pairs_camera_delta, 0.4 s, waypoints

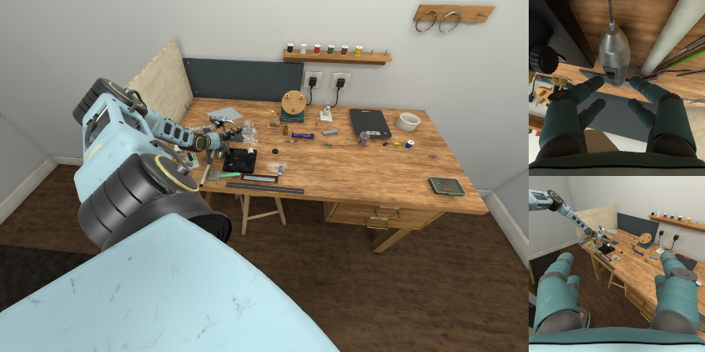R 440 24 290, -65 -43 63, 74 -52 42, 112, tips 19 -66 131, 19 66 131, -19 66 131, -19 -66 131. L -193 -157 907, 26 -18 95, -96 1 26, 33, tips 19 24 131, 19 -25 131, -19 -25 131, -19 25 131. Camera 659, 0 -62 -79

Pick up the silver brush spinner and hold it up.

R: position x=+0 y=+0 z=-1 rotation rx=+0.1 ry=+0.0 rz=+0.0 | L: position x=+2 y=+5 z=+9 rotation rx=-2.1 ry=-1.0 rz=-0.5 grip=+1 thumb thumb_x=+0 thumb_y=+0 thumb_z=+0 index index_x=+0 index_y=+0 index_z=+0 middle middle_x=+0 middle_y=+0 middle_z=+0 ring ring_x=+0 ring_y=+0 ring_z=+0
